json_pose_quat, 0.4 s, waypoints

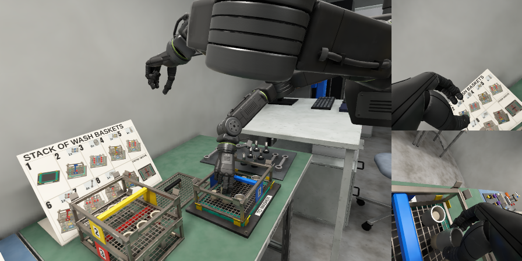R 423 171 83, 16 7 -98, -50 87 -2, 27, tips 13 18 105, 20 58 106, 5 57 105, -9 36 47, -18 35 43. L 560 280 429, 37 0 -93, -93 0 -37, 26, tips 13 -20 104, 20 -58 105, 6 -59 105, -9 -34 56, -18 -33 50. Base. Camera 97 729 502, 58 -75 -31, -80 -59 -8
{"right": {"position": [0.423, 0.171, 0.083], "rotation": [0.086, -0.256, 0.963, 0.014], "gripper": 0.027, "thumb": [0.013, 0.018, 0.105], "index": [0.020, 0.058, 0.106], "middle": [0.005, 0.057, 0.105], "ring": [-0.009, 0.036, 0.047], "little": [-0.018, 0.035, 0.043]}, "left": {"position": [0.560, 0.280, 0.429], "rotation": [0.135, -0.693, 0.695, -0.134], "gripper": 0.026, "thumb": [0.013, -0.020, 0.104], "index": [0.020, -0.058, 0.105], "middle": [0.006, -0.059, 0.105], "ring": [-0.009, -0.034, 0.056], "little": [-0.018, -0.033, 0.050]}, "base": [0.000, 0.000, 0.000]}

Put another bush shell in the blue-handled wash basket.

{"right": {"position": [0.423, 0.171, 0.057], "rotation": [0.084, -0.257, 0.963, 0.010], "gripper": 0.013, "thumb": [0.014, 0.033, 0.101], "index": [0.019, 0.049, 0.104], "middle": [0.005, 0.051, 0.103], "ring": [-0.009, 0.035, 0.047]}, "left": {"rotation": [0.135, -0.693, 0.696, -0.134], "gripper": 0.027, "middle": [0.005, -0.058, 0.105], "ring": [-0.009, -0.034, 0.057]}}
